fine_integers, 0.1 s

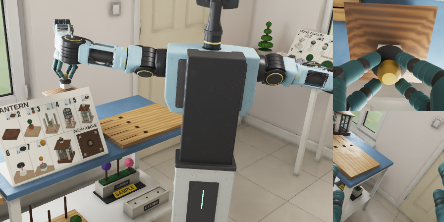R 490 -313 317, 30 95 -12, 88 -22 43, 112, tips 19 -66 131, 19 66 131, -19 66 131, -19 -66 131. L 348 622 277, 0 0 -100, -73 68 0, 16, tips 19 16 131, 19 -16 131, -19 -16 131, -19 16 131. Base. Camera -1341 139 879, 91 1 -41, 3 -100 5
49029,-31275,31654,-13306,-15311,-16423,11170,1858,-6584,13116,1857,6569,13121,-1857,6569,13121,-1857,-6568,13122,34791,62231,27698,12464,-28805,49,1627,1856,1606,13116,1857,-1641,13092,-1857,-1648,13087,-1857,1635,13118,0,0,0

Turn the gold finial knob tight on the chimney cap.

49035,-31271,31658,-13299,-15294,-16428,11170,1857,-6583,13117,1857,6567,13123,-1857,6567,13123,-1857,-6567,13123,34815,62231,27638,20961,-23363,55,1647,1842,1653,13122,1857,-1678,13110,-1857,-1671,13072,-1857,1644,13128,-2,-9,-3
